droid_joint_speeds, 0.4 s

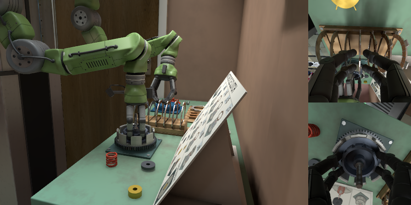R joints -25 -5 21 86 135 127 41, 421 -40 60, 1 1 -100, -49 87 0, 67, tips 19 -42 146, 18 41 146, -18 41 146, -18 -42 146. L joints 10 -10 26 93 80 -143 -120, 431 166 115, 1 -38 -92, 99 11 -4, 12, tips 18 14 147, 18 -14 147, -18 -14 147, -18 13 146. Torso joints 797. Base. Camera 727 -634 306, -37 90 -23, 92 39 2

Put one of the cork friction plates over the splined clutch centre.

[0.00, 0.00, 0.00, 0.00, 0.00, 0.00, 0.00, 0.45, 0.001, -0.037, 0.004, 0.000, 0.051, 0.008, 0.000, 0.053, 0.007, 0.000, -0.055, 0.007, 0.00, 0.00, 0.00, 0.00, 0.00, 0.00, 0.00, 1.00, 0.000, -0.018, -0.001, 0.000, 0.017, 0.000, 0.000, 0.017, 0.000, 0.000, -0.019, 0.000, 0.000, 0.000, 0.000, 0.000]
